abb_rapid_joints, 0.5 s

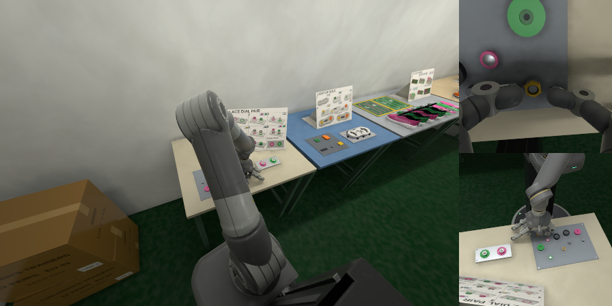R joints -7 36 -44 121 30 45 30, 447 -231 19, 0 0 -100, -31 -95 0, 23, tips 0 -25 158, 30 122 159, 0 22 160, -30 122 159. Torso joints 724. Camera 10 114 777, 62 -37 -70, -52 -86 0
MoveAbsJ [-7.0,36.3,-44.3,121.4,30.1,44.7,30.4], vmax, fine, tool0;
g_MoveTo 23.0;
Set_thumb [0.0,-24.5,158.0];
Set_index [30.3,122.5,159.0];
Set_middle [0.0,21.8,160.3];
Set_ring [-30.3,122.4,159.1];
Set_torso [724.3];

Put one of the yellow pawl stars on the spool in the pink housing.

MoveAbsJ [-7.0,36.3,-44.3,121.5,30.2,44.6,30.4], vmax, fine, tool0;
g_MoveTo 9.0;
Set_thumb [0.0,-19.6,158.0];
Set_index [30.3,125.0,156.5];
Set_middle [0.0,13.1,160.3];
Set_ring [-30.3,124.4,157.1];
